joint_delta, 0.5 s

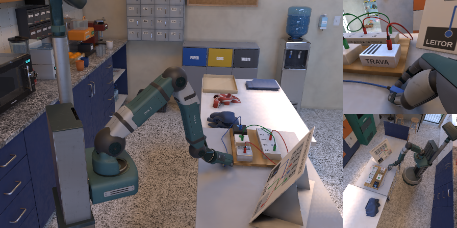R joints -5 46 120 -42 59, 634 85 14, 44 55 -71, 79 -62 0, 5, tips 15 32 124, 15 62 125, 7 44 74. Torso joints 656. Base. Camera -195 -1120 855, 38 84 -38, 91 -40 1

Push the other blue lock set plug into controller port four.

R500500499504500495t500503499i500497499m500500498 B500500500
